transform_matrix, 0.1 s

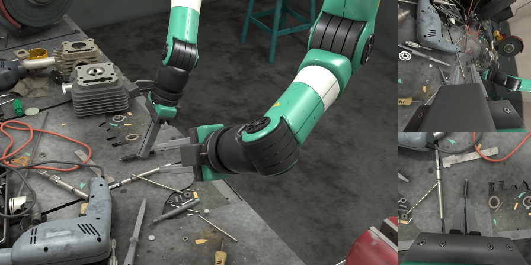R 180 -154 18, 35 -15 -93, -40 -92 0, 2. L 299 59 193, 2 -83 -56, -35 -53 77, 26. Base. Camera 714 539 721, -57 -56 -60, -70 71 1
right matrix: 0.851 -0.397 0.345 0.180 -0.369 -0.918 -0.146 -0.154 0.375 -0.003 -0.927 0.018; gripper: 0.002
left matrix: 0.935 -0.353 0.023 0.299 -0.180 -0.533 -0.827 0.059 0.304 0.769 -0.562 0.193; gripper: 0.026
base: 0.000 0.000 0.000

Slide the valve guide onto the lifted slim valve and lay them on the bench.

right matrix: 0.854 -0.397 0.338 0.181 -0.370 -0.918 -0.144 -0.153 0.367 -0.002 -0.930 0.015; gripper: 0.000
left matrix: 0.935 -0.353 0.023 0.299 -0.180 -0.532 -0.827 0.059 0.304 0.770 -0.561 0.193
